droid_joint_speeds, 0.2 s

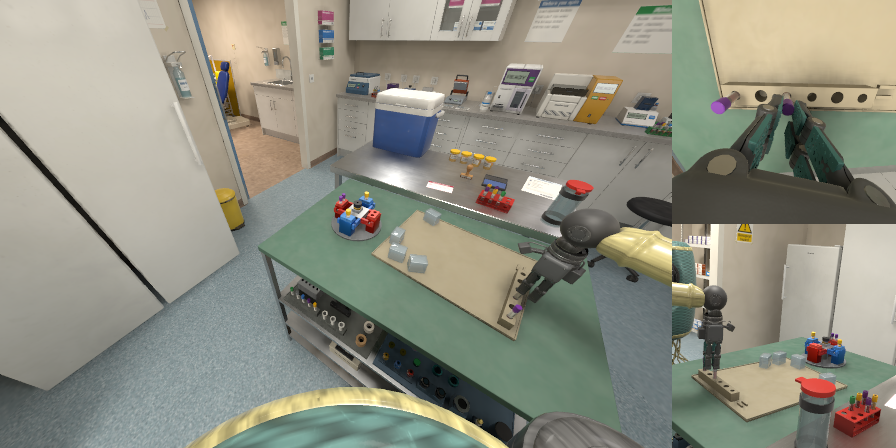R joints 82 112 95 127 90 87 -6, 383 -633 96, -1 -1 -100, 36 -93 1, 15. Torso joints 648. Base. Head -12 40. Camera 133 -18 647, 75 -15 -64, -20 -98 0

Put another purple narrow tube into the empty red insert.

[-0.08, 0.02, 0.24, 0.00, 0.12, 0.11, -0.01, 0.92, -0.007, 0.000, 0.000, 0.00, 0.00, 0.00]
